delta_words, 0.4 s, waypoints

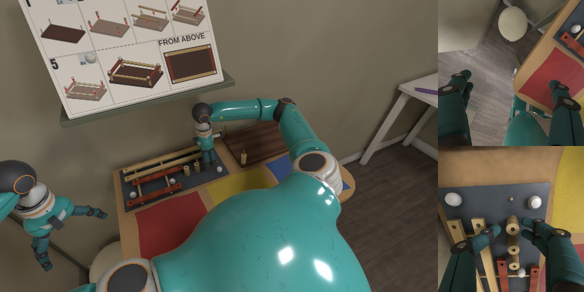R -72 670 617, -1 100 0, 41 0 -91, 33, tips 0 -26 146, 12 25 146, -12 25 147. L -375 535 239, 0 100 1, 60 -1 80, 126, tips 0 75 145, 12 -74 147, -12 -74 147. Base. Camera 719, -2 69 72, 100 3 0

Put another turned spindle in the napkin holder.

R down 12 tipaway 0 open 1t500500500i500501501m500500500 L down 1 cw 1 B500500500
